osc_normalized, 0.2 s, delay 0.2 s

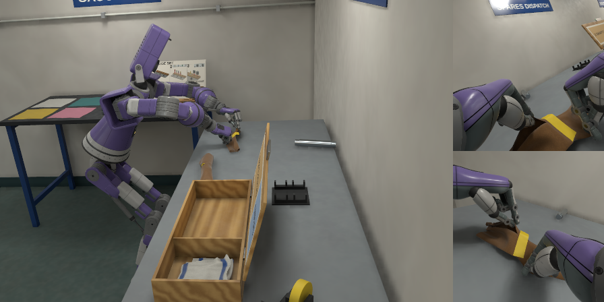R 525 -22 873, 0 38 -92, 99 12 6, 0, tips 9 56 119, 19 38 120, 6 47 65, -10 43 56. L 585 56 929, 38 -41 -83, -80 30 -52, 0, tips 13 -41 125, 17 -53 126, 6 -45 63, -10 -43 56. Base. Camera 795 -2041 1628, -12 92 -37, 99 11 -6

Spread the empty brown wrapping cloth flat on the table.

[0.000, 0.000, 0.000, 0.000, 0.000, 0.000, 1.00, 0.000, 0.000, 0.000, 0.000, 0.000, 0.000, 0.000, 0.000, 0.000, 0.000, 0.000, 0.000, -0.003, 0.003, 0.000, 0.000, 0.000, 0.000, 1.00, 0.000, 0.000, 0.000, 0.000, 0.000, 0.000, 0.000, 0.000, 0.000, 0.000, 0.000, 0.000, 0.000, 0.000, 0.000]
